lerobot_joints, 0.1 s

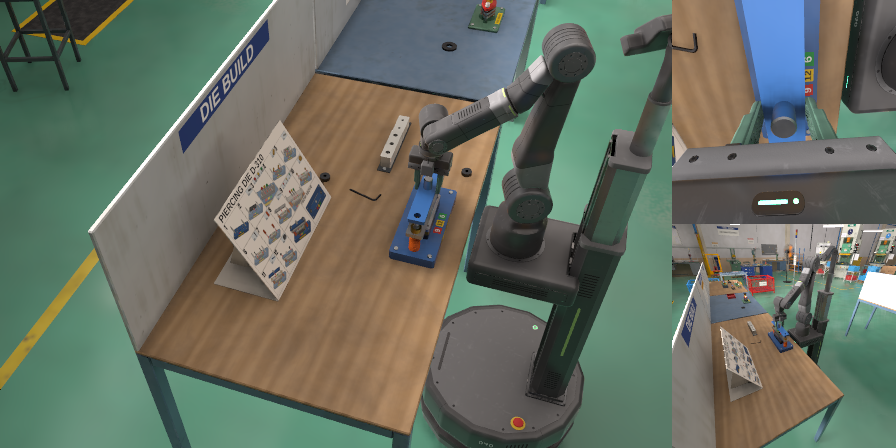R joints -18 5 119 0 56 -72, 324 16 162, 0 -1 -100, -100 0 0, 48. Torso joints 475. Base. Camera 82 1444 1493, 24 -65 -72, -95 -32 -2
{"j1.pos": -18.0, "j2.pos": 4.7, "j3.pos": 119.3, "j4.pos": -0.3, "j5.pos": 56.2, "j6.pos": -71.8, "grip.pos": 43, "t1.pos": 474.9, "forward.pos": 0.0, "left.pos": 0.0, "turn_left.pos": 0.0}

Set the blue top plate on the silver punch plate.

{"j1.pos": -17.9, "j2.pos": 4.9, "j3.pos": 119.5, "j4.pos": -0.3, "j5.pos": 55.7, "j6.pos": -71.9, "grip.pos": 34, "t1.pos": 475.3, "forward.pos": 0.1, "left.pos": -0.1, "turn_left.pos": 0.0}
